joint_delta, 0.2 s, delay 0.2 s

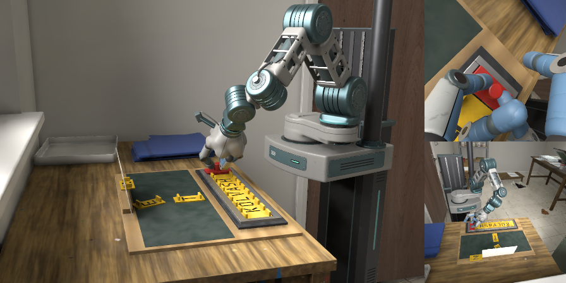R joints -83 68 35 110 53 43 173, 404 32 47, -15 -64 -76, -97 23 0, 16, tips 0 -18 159, 62 0 158, 0 17 159, 24 0 98. Torso joints 529. Camera 1049 1141 425, -48 -85 -24, -87 49 1

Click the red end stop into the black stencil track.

R487514509494498497501485t500511495i500500500m500483491r500500500
